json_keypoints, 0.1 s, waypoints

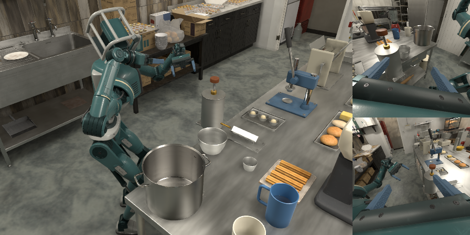R 240 -173 441, 71 63 -31, 68 -73 5, 110. L 405 76 262, 9 -94 -32, -97 -1 -23, 110. Camera 297 -1434 925, 3 84 -54, 100 -4 -1
{"right": {"points": [154.6, -249.0, 478.6, 195.7, -125.5, 437.5, 283.7, -220.9, 444.4]}, "left": {"points": [394.3, 189.6, 300.4, 341.2, 75.5, 247.6, 467.8, 77.0, 277.3]}}

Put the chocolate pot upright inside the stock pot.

{"right": {"points": [154.6, -249.1, 513.7, 195.8, -125.6, 472.7, 283.8, -221.0, 479.6]}, "left": {"points": [394.3, 189.7, 335.6, 341.3, 75.5, 282.8, 467.8, 77.0, 312.6]}}
